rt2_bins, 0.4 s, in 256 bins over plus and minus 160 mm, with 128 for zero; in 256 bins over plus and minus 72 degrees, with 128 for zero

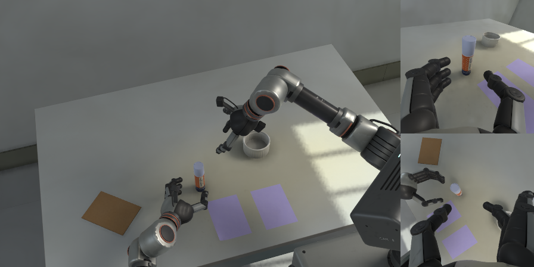R 660 148 910, 27 46 -85, 87 -50 0, 62, tips 0 -41 145, 23 97 134, 0 39 146, -23 97 134. L 603 270 777, 76 -55 -34, -59 -81 0, 64, tips 0 42 145, 23 -40 146, 0 -40 146, -23 -40 146. Camera -269 416 2005, 66 -14 -74, -26 -96 -5

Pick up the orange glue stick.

0 128 128 128 128 128 128 130 128 128 128 128 128 128 128 128 128 128 128 128 137 122 124 128 129 128 143 128 125 128 128 131 128 128 131 128 128 131 128
